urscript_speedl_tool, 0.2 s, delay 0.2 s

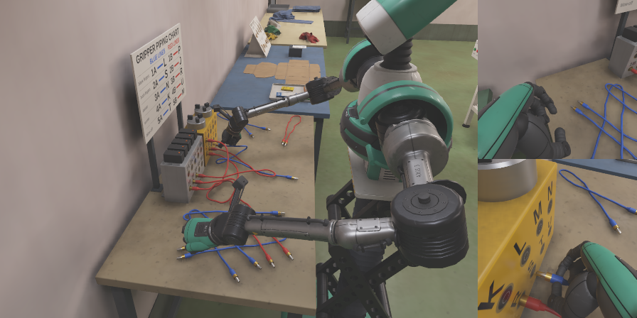R -84 783 1362, -49 86 -11, 20 24 95, 1, tips 17 35 106, 19 57 107, 7 45 63, -10 42 56, -22 41 51. L -81 638 655, 10 87 49, 98 1 -21, 13, tips 18 -27 106, 17 -67 108, 6 -43 74, -10 -40 66, -22 -39 59. Base. Camera 818, 0 53 85, 100 0 0

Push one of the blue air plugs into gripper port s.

speedl(in_tool([0.036, -0.002, 0.009, -0.06, 0.07, 0.09]), a=5) # right
rq_move(255) # right
set_thumb([0.000, 0.000, 0.000]) # right
set_index([0.000, 0.000, 0.000]) # right
set_middle([0.000, 0.000, 0.000]) # right
set_ring([0.000, 0.000, 0.000]) # right
set_little([0.000, 0.000, 0.000]) # right
speedl(in_tool([0.000, 0.000, 0.000, 0.00, 0.00, 0.00]), a=5) # left
rq_move(219) # left
set_thumb([0.000, 0.000, 0.000]) # left
set_index([0.000, 0.000, 0.000]) # left
set_middle([0.000, 0.000, 0.000]) # left
set_ring([0.000, 0.000, 0.000]) # left
set_little([0.000, 0.000, 0.000]) # left
set_base([0.000, 0.000, 0.00])
